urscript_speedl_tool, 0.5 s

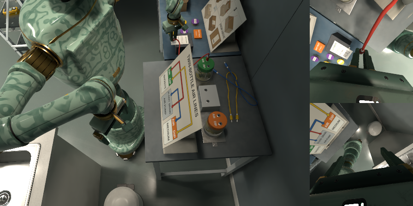R -161 638 251, 0 100 0, -45 0 -89, 110. L 62 873 869, 1 100 0, -90 1 -43, 13. Base. Camera 1959, -4 89 46, 100 5 0

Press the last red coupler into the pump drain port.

speedl(in_tool([0.000, 0.000, 0.000, 0.00, 0.00, 0.00]), a=5) # right
rq_move(0) # right
speedl(in_tool([0.083, -0.055, -0.031, 0.00, 0.11, 0.04]), a=5) # left
rq_move(255) # left
set_base([0.000, 0.000, 0.000])
